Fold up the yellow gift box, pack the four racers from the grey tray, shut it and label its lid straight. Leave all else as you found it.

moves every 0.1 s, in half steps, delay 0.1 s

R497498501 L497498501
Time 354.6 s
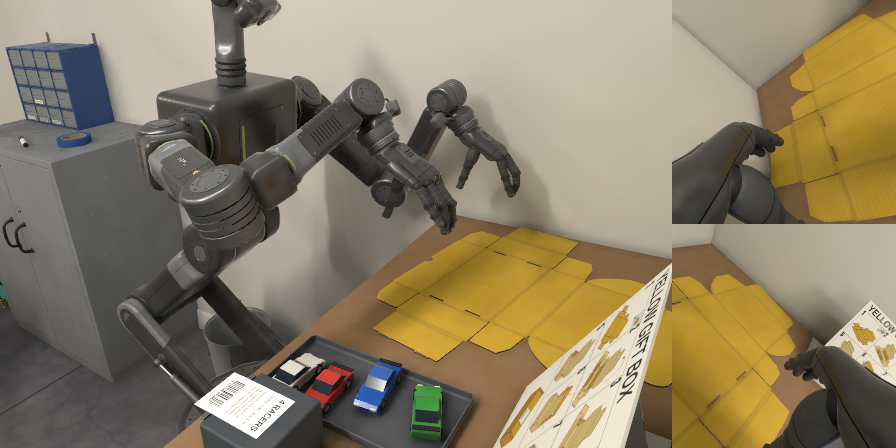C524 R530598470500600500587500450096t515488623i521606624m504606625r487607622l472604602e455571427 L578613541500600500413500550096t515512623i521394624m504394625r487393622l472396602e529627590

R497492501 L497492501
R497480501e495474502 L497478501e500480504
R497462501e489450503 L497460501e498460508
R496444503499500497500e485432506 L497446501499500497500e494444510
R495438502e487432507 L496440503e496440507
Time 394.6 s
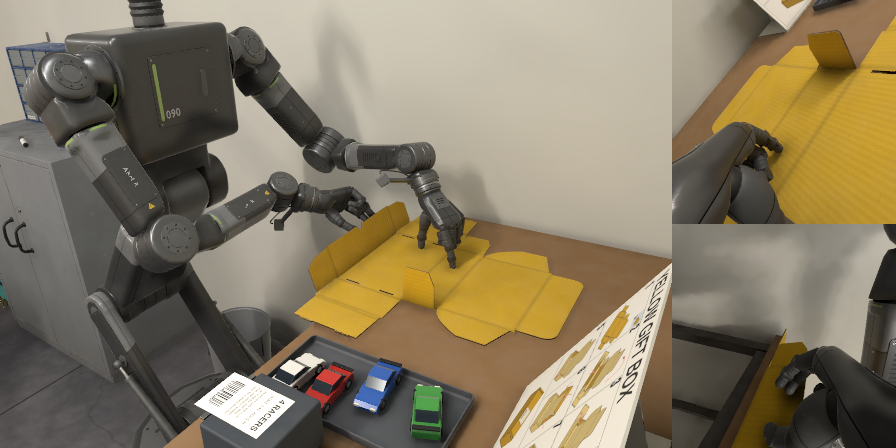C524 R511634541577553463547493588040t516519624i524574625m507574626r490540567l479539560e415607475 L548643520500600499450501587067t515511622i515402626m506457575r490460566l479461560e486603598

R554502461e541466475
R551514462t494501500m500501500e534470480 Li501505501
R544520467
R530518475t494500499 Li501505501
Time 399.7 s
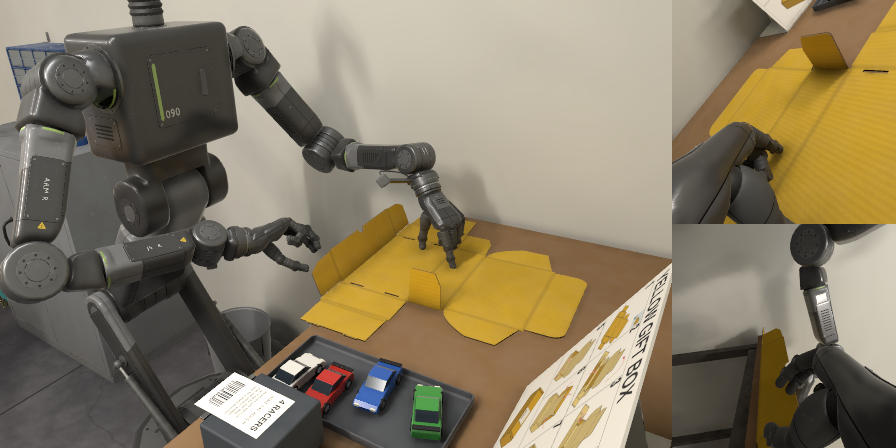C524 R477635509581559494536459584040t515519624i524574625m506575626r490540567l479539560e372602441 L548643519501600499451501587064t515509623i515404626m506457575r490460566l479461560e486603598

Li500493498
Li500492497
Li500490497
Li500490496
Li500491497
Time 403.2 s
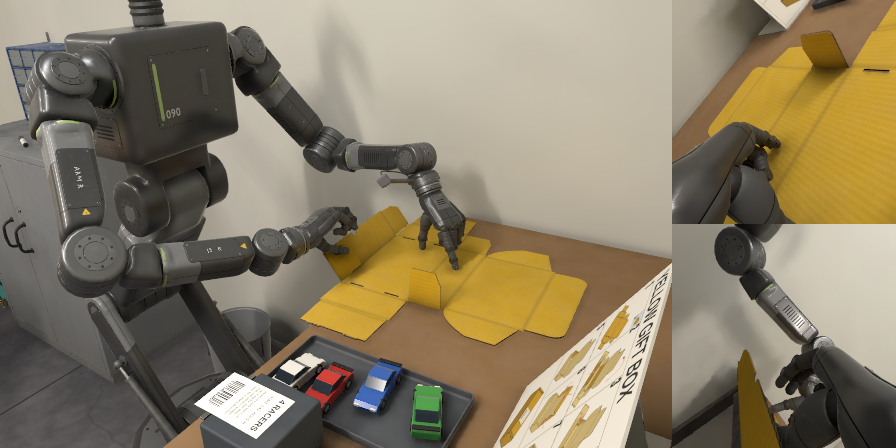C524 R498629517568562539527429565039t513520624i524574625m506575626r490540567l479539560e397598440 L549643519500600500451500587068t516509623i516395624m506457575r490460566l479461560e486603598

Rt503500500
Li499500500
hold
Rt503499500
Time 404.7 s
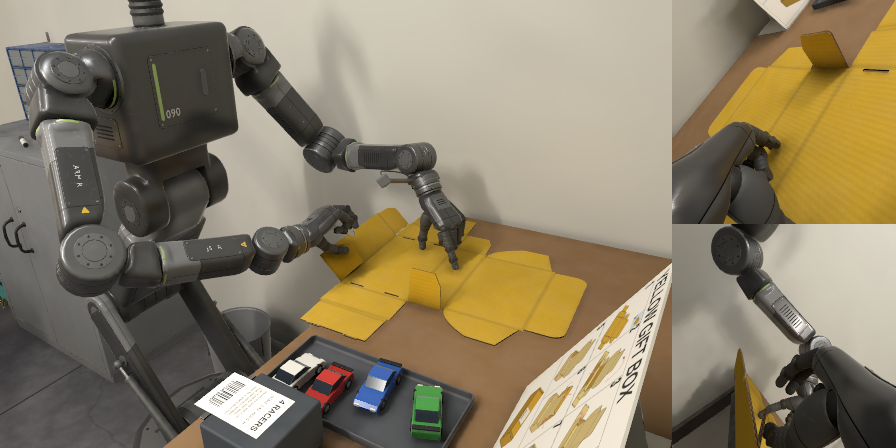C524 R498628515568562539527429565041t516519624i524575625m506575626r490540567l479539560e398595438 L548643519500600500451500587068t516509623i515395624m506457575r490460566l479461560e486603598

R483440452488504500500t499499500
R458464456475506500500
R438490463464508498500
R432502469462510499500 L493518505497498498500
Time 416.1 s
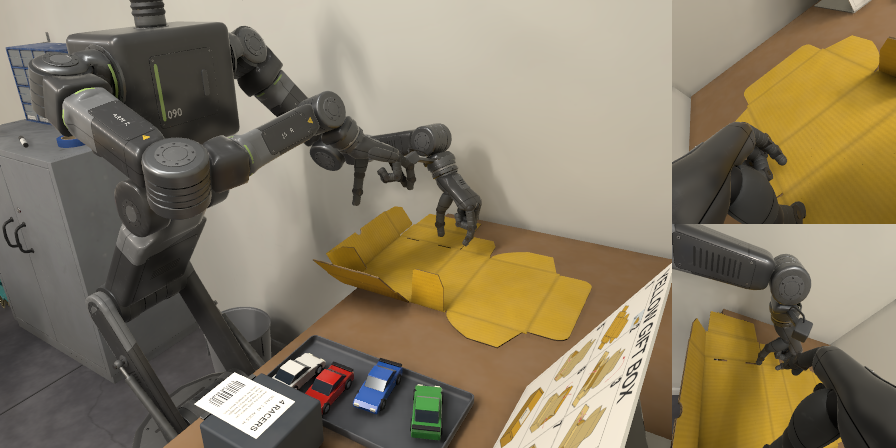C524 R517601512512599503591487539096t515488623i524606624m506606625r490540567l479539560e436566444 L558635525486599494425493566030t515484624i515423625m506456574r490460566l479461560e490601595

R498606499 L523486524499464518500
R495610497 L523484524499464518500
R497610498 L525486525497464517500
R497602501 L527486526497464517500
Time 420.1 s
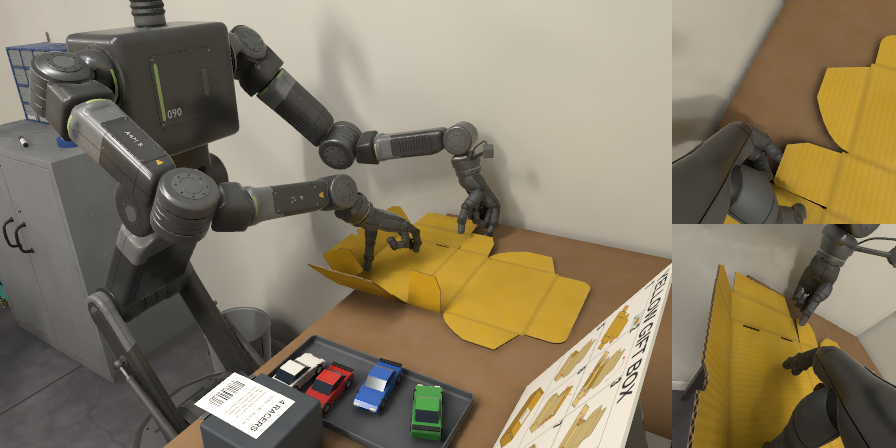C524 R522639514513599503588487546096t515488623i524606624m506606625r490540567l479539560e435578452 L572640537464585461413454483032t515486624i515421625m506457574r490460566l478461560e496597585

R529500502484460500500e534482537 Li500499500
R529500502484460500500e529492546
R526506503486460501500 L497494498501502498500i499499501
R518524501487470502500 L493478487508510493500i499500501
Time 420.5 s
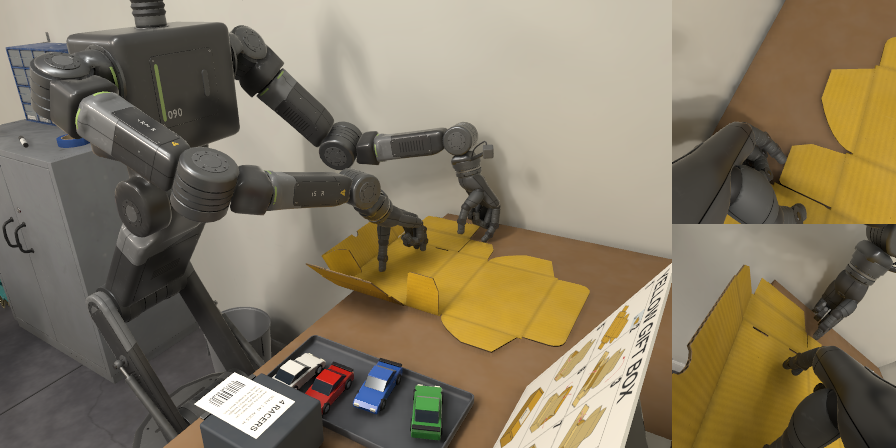C524 R528640514512599495573494568096t515488623i524606624m506606625r490540567l479539560e442573458 L572640537464585461413454483033t515486624i516421625m506457574r490460566l478461560e496597585

R509540500493482501500 L488462473517520489500
R501534498 L484454466521528487500i500501500
L483460470522532489500
Rm500502501 L485470473519534490500
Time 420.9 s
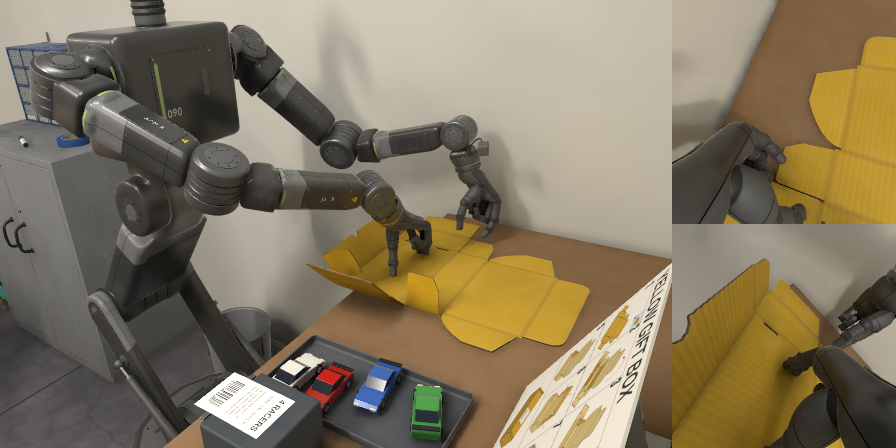C524 R532643514513599492563498578096t515487623i524605624m506605625r490540567l479539560e445574465 L571636535465589470409460487033t515486624i515420626m506457574r490460566l478461560e497596584

R496518495t500502501 L487474474517536494500
Rm501503501 L485482473515538494500
L484484475512538495500
Ri500501500 L482488474512540495500
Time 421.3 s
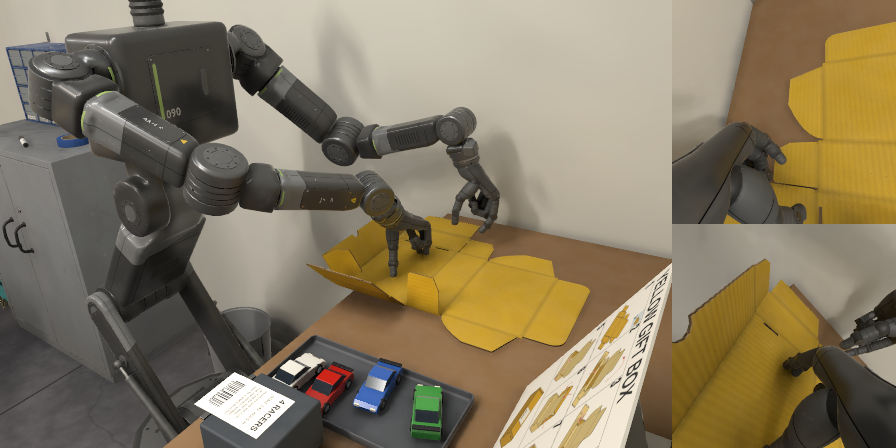C524 R532643514514599493563497578096t515486623i524605624m506604625r490540567l479539560e445574466 L567630530466594491406466506033t515486624i515421625m506457574r490460566l478461560e499593582

Rm500504501 L485492473511540497500
Rt500503501m500505501 L486498472509540500500
L486502472506540501500
Rm501506500 L487506474506540501500
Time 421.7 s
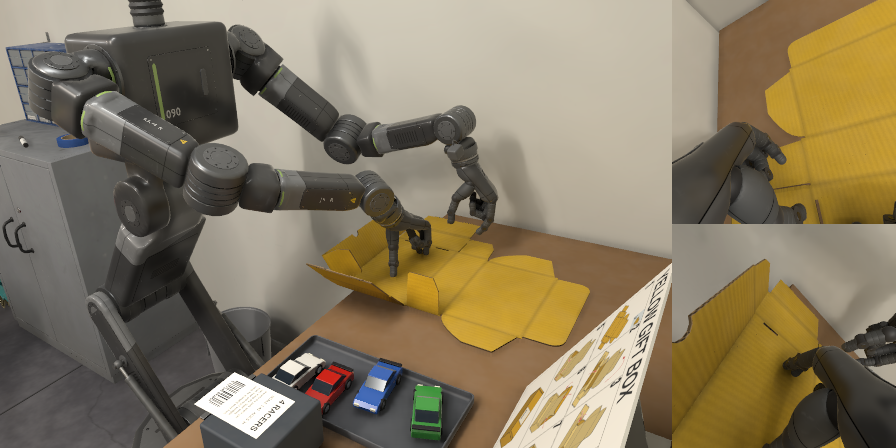C524 R532643514514599493563497578096t515487623i524605625m506604625r490540567l479539560e445574465 L565629526468594507410467528033t515486624i515421625m506457574r490460566l478461560e501592580

L488510477504540500500
L489514478503540502500
Rt500503501i500502499m500506500 L489520478501540503500
Rm500507500 L493524480500540500500
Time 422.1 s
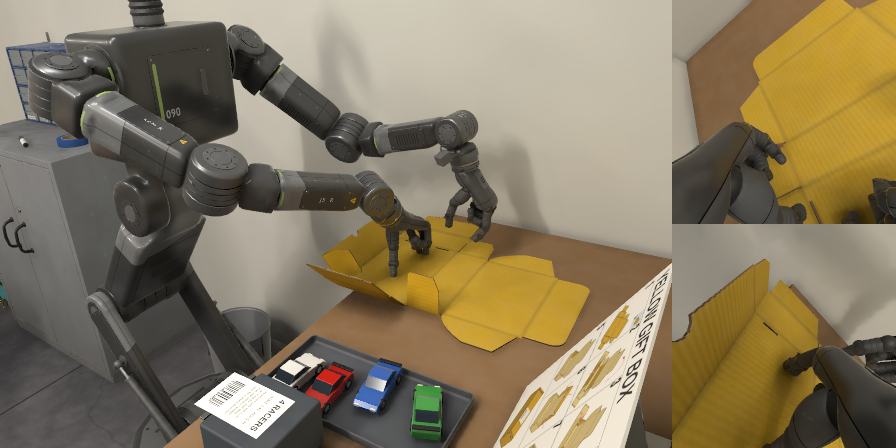C524 R531643514514599493563497578096t515487623i524605625m507605626r490540567l479539560e445574465 L562630522470594518420465549033t515486624i515421625m506457574r490460566l478461560e502590578

L495530484500542500500
Rt499503501 L498534487498540499500
Ri501503499 L500534491498538499500
Rt499504501 L500524496498524499500
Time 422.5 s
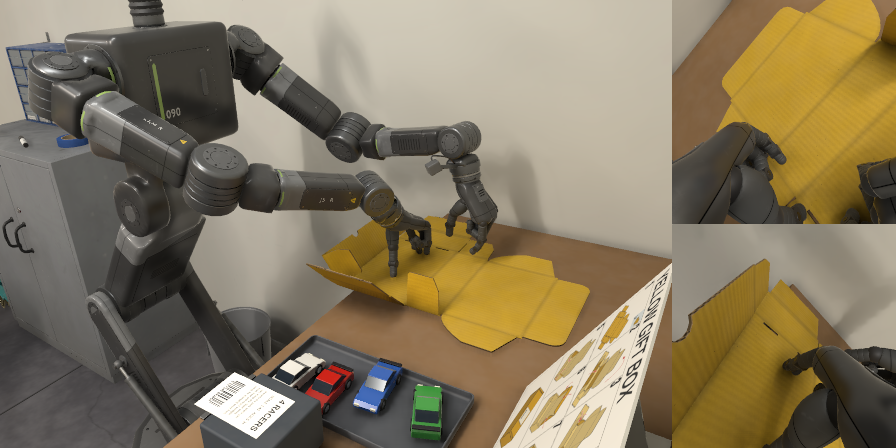C524 R532643514514599493563497578096t515487623i523604625m506607626r490540567l479539560e445574465 L561636519476594526437465569033t515486624i515421625m506457574r490460566l478461560e502590576

Ri501504498
L500500500498502499500
Ri500502499m501504499
R495520497496498503500 L500500500
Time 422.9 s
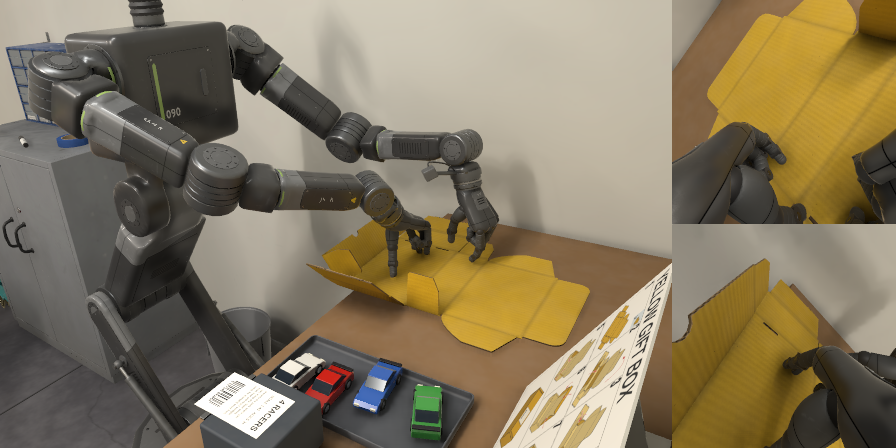C524 R531643514514599492563497578096t515487623i524606624m506608626r490540567l479539560e445574465 L561639518479594527444466576033t515486624i515421625m506457574r490460566l478461560e502590576

Rt499505502
Rm501502500
Rt499506502m501501501
L496480495
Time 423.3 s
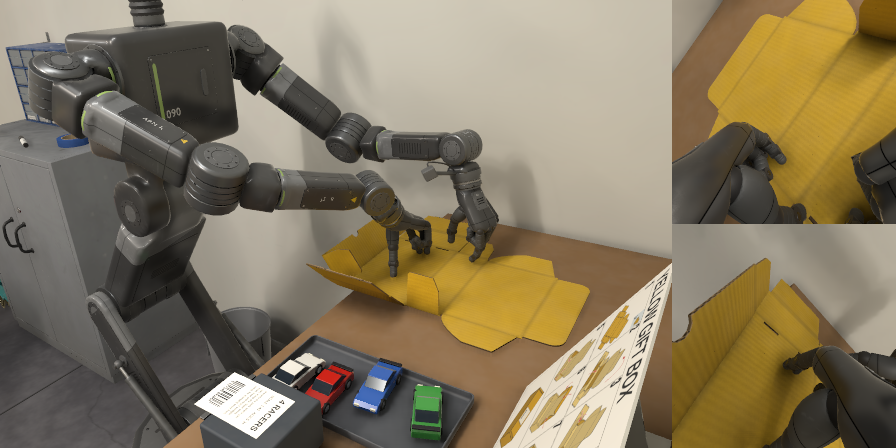C524 R532643514514599492562498578096t515487623i524605624m506609625r490540567l479539560e445574466 L562639518479594527444466576033t515486624i515421625m506457574r490460566l478461560e502590576

Rm501500501 L487448486497496496500
L485418494491492491500
Rm501500501 L489406519481490485500
Rt499506502m501499501 L488416551475488479500
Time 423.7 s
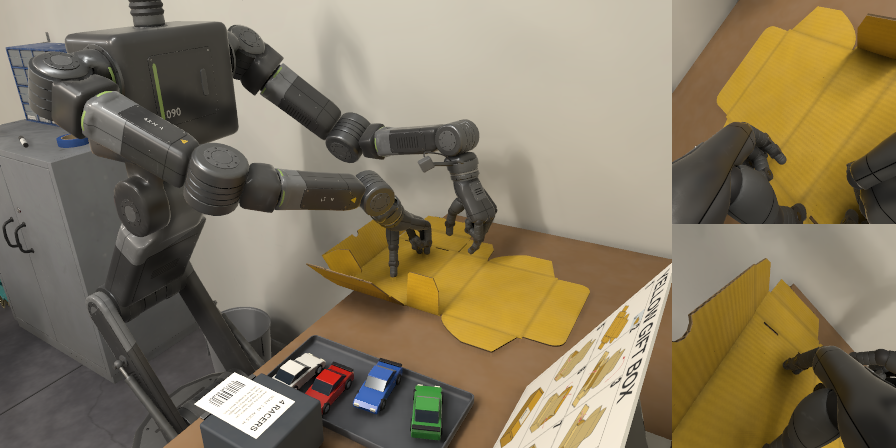C524 R532643514514599492562497578096t515487623i524605624m506609625r490540567l479539560e445574466 L560631517481595525442469575033t515486624i515421625m506457574r490460566l478461560e502590578

L473436574472488476500
Ri500503498m501498501 L451462587474486476500
L436484595478486478500
Rm501498501 L428498597479484479500
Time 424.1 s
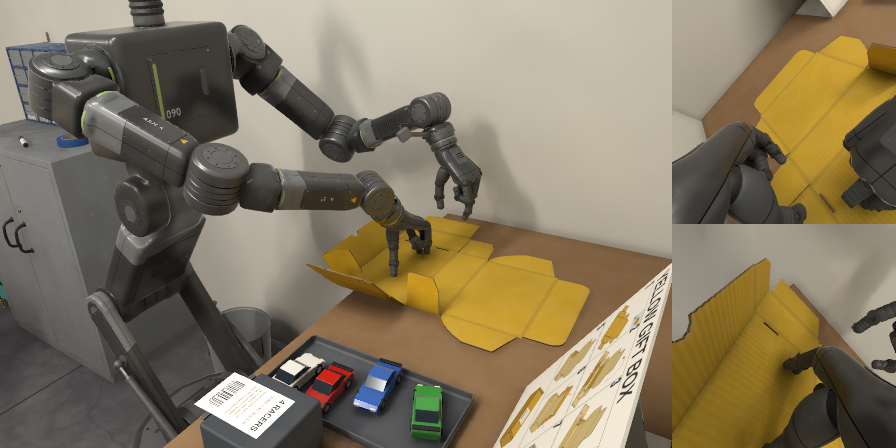C524 R532643514514599492562497578096t515487623i524605624m506608625r490540567l479539560e445574466 L556618528495600507433491573033t515486624i515421625m506457574r490460566l478461560e495596597

R494518494t499507502i501504498m501497501 L425502598481484480500
Ri501505498 L426504596481484480500e372520612
Ri501505497m502497501 L425504598481484480500e356514598
Ri501505497m502496501 L426508596481484480500e337508583
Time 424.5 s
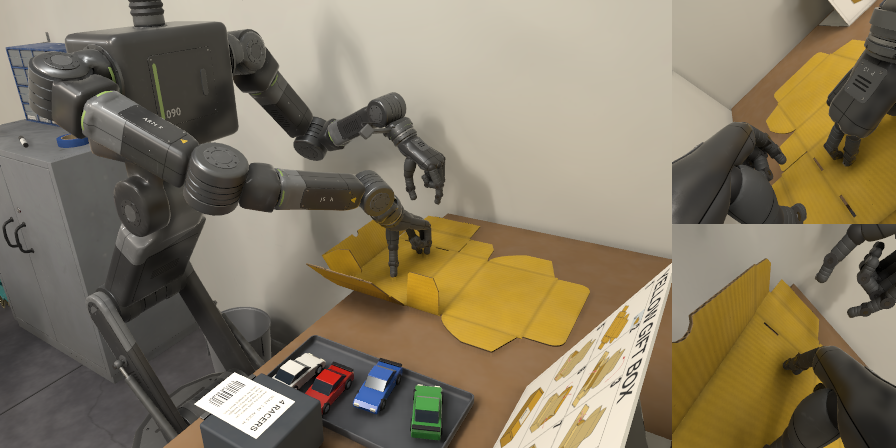C524 R532643514514599492562497578096t515487623i524605624m506608625r490540567l479539560e445574466 L543618546509599494426511566033t515486624i515421625m506457574r490460566l478461560e475601620

Ri501505497 L427512594482484479500
Rt500507502 L426526587482488479500
Ri501506497m502495502 L425548577483490477500
Rt500508502m502494502 L430568564485494478500
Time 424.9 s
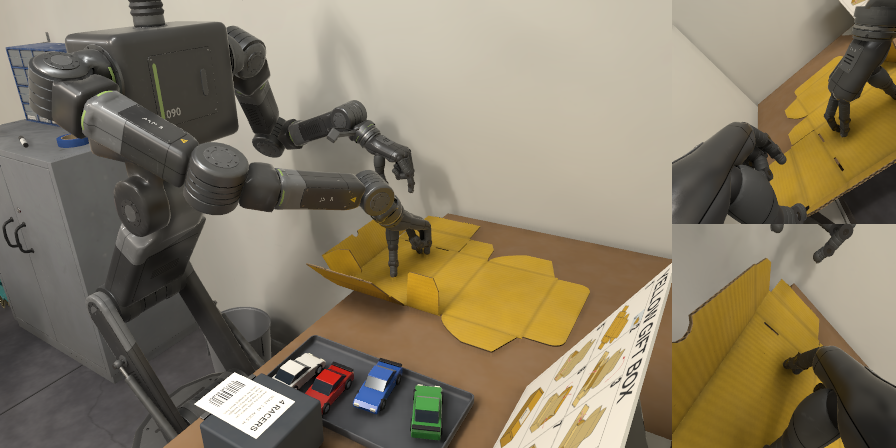C524 R531643514514599492563498578096t515487623i524606624m506609625r490540567l479539560e445574466 L529620563524596483423529556033t515486624i515421625m506457574r490460566l478461560e443601634

L437584552485498478500
Rm502493502 L458590527487500482500
L488590493490498485500
Rm502492501 L511568472493498492500
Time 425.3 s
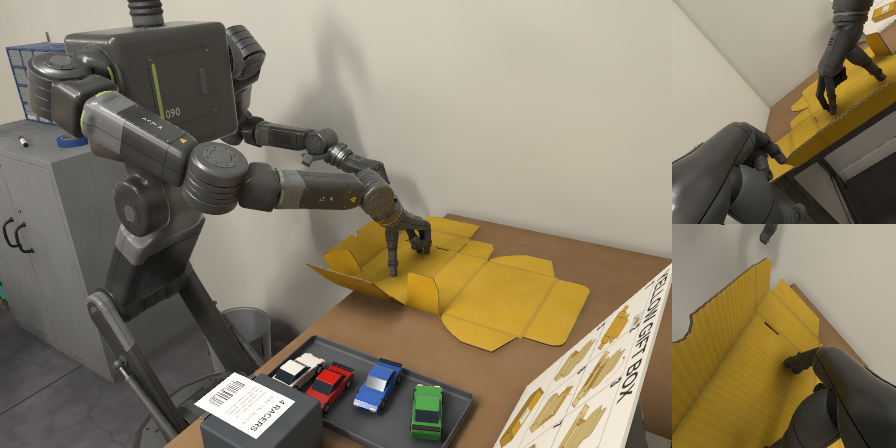C524 R531643514514599492563498578096t515488623i524608623m506609625r490540567l479539560e445574466 L517634574537589474427545551033t515486624i515421625m506457574r490460566l478461560e418592640

L515536474497500496500
Rm502491502 L506510490
hold
Rt500509503m502491502
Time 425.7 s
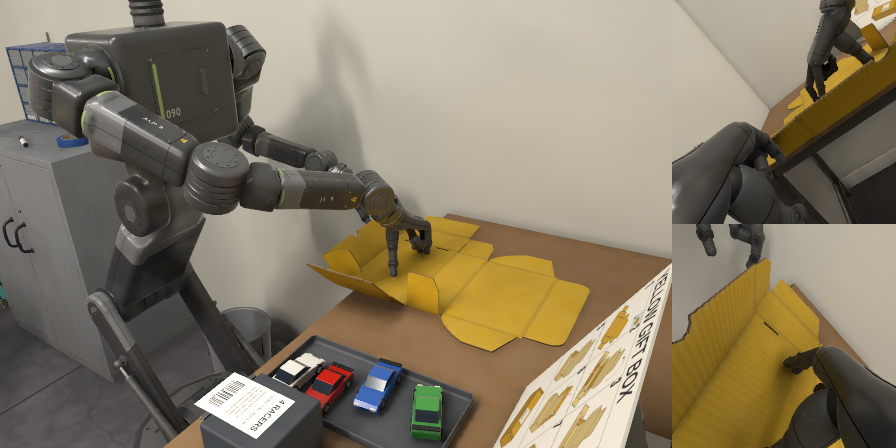C524 R532643514514599492563498578096t515487622i524608623m506608625r490540567l479539560e445574466 L519643570541587472428550549033t515486624i515421625m506457574r490460566l478461560e419596636

hold
Ri500504498m503490502
L505500496
hold
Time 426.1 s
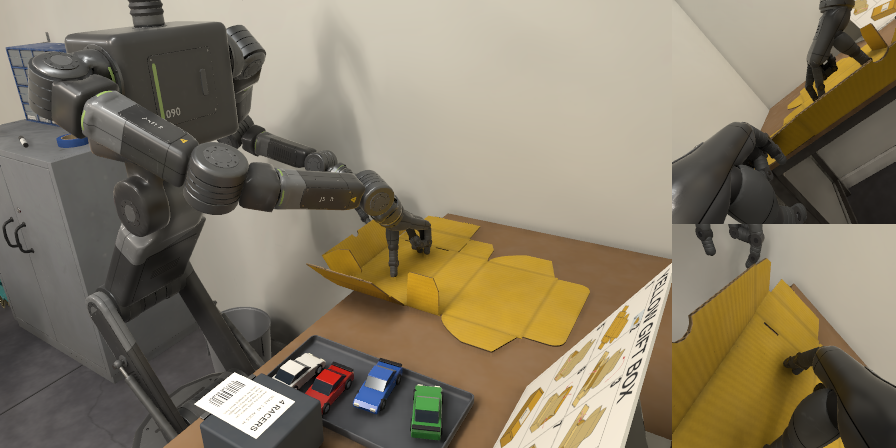C524 R532643514514599492562497578096t515487623i524608623m506608625r490540567l479539560e445574466 L519643570541587472428550549033t515486624i515421625m506457574r490460566l478461560e419596637

Rt500509502m502489502
L502500497
hold
Rt500510503i500501500
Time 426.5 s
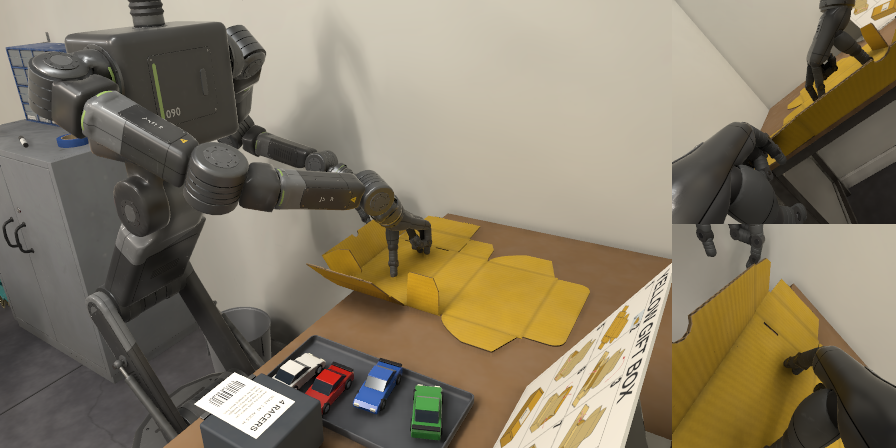C524 R532643514514599492563497578096t515487623i524608623m506607625r490540567l479539560e445574466 L519643570541587472428550549033t515486624i515421625m506457574r490460566l478461560e419596636

Rt501510503i500499501 L505496496
Ri500498501 L522484489
L542468478
Rm502494502 L553460466
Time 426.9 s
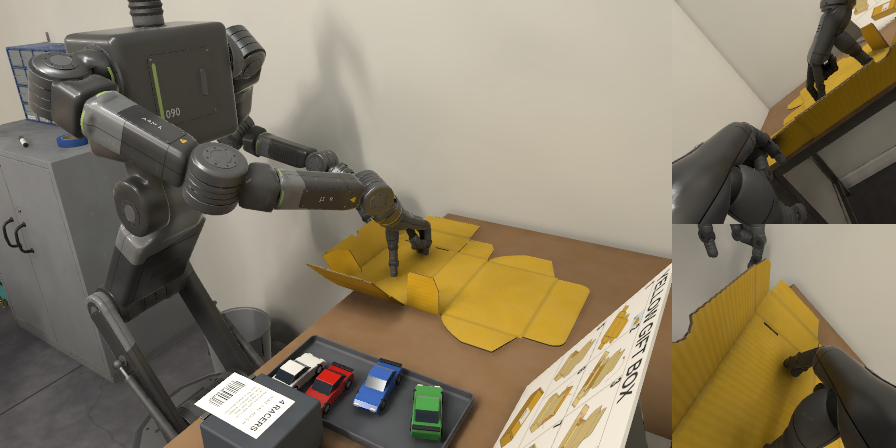C524 R531643514515599492562497578096t515488623i524607624m506603625r490540567l479539560e445574466 L520642570541587472428550549033t515486624i515421625m506457574r490460566l478461560e420597636

Rm502495502 L550460455
Rt501508502m502496502 L536466444
Rm502497502 L521470434
Rm502498502 L499478431i500498500
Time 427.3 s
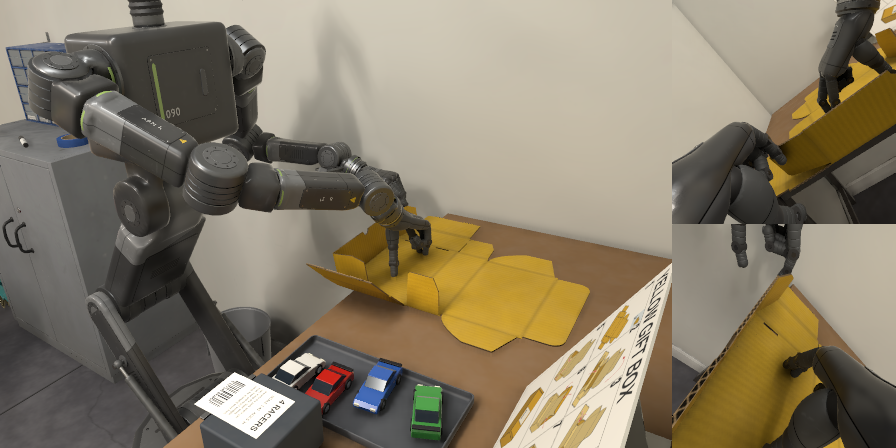C524 R532643514515599492562497578096t515489623i524606624m507602626r490540567l479539560e445574465 L529635562541587472428550549032t515486624i515422625m506457574r490460566l478461560e427604629

Rm502499502 L482484430
Rm501499501 L458494440i501497500e463516452
Rm501500501 L445502451e457502478
Rt500507502m501501501 L438512468e455486507
